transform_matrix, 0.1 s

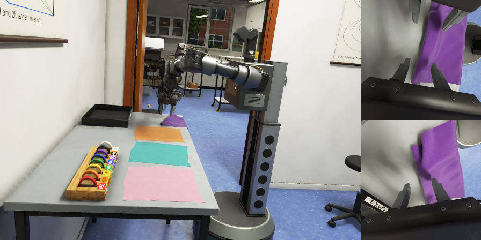R 513 -48 64, 14 20 -97, -96 25 -9, 51. L 537 47 63, 2 -24 -97, -96 25 -8, 51. Base. Camera 641 1766 464, -11 -96 -25, -99 9 9
right matrix: -0.226 -0.964 0.138 0.513 -0.948 0.250 0.199 -0.048 -0.226 -0.086 -0.970 0.064; gripper: 0.051
left matrix: -0.263 -0.965 0.022 0.537 -0.938 0.250 -0.239 0.047 0.225 -0.083 -0.971 0.063; gripper: 0.051
base: 0.000 0.000 0.000

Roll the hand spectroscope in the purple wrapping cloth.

right matrix: -0.230 -0.963 0.138 0.513 -0.947 0.255 0.198 -0.047 -0.226 -0.085 -0.970 0.062
left matrix: -0.263 -0.964 0.021 0.537 -0.938 0.251 -0.238 0.047 0.224 -0.083 -0.971 0.062
